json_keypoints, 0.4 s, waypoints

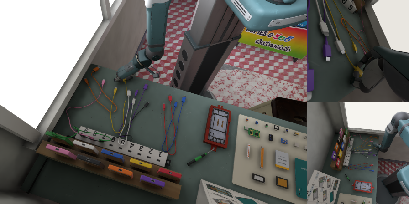R -56 -485 797, -25 -11 -96, 5 -99 10, 4, tips 18 33 105, 18 60 108, 7 44 68. Base. Camera 456 -595 1599, -39 22 -89, 36 93 7
{"arm": {"points": [-26.3, -472.6, 913.1, -56.4, -473.5, 796.3, -55.2, -497.1, 798.6], "thumb": [18.3, 32.8, 105.4], "index": [18.1, 59.6, 108.2], "middle": [6.6, 43.5, 68.4]}, "base": [0.0, 0.0, 0.000]}

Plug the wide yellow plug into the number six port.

{"arm": {"points": [-9.8, -462.8, 903.5, -60.4, -474.3, 794.7, -54.7, -495.9, 796.6], "thumb": [17.5, 32.9, 105.8], "index": [18.1, 56.5, 107.2], "middle": [6.6, 43.5, 68.3]}, "base": [-0.2, 0.0, 0.000]}
